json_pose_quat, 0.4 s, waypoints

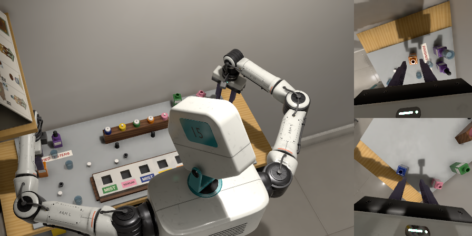R 565 -330 110, 0 0 -100, 80 60 0, 47. L 515 440 110, 0 0 -100, 99 -15 0, 47. Base. Camera -544 404 1728, 54 -26 -80, -35 -94 7
{"right": {"position": [0.565, -0.330, 0.110], "rotation": [0.000, 0.450, 0.893, 0.001], "gripper": 0.047}, "left": {"position": [0.515, 0.440, 0.110], "rotation": [0.001, 0.757, 0.653, 0.001], "gripper": 0.047}, "base": [0.000, 0.000, 0.000]}

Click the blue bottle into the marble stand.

{"right": {"position": [0.517, -0.339, 0.116], "rotation": [0.001, 0.534, 0.846, -0.001]}, "left": {"position": [0.515, 0.440, 0.111]}}
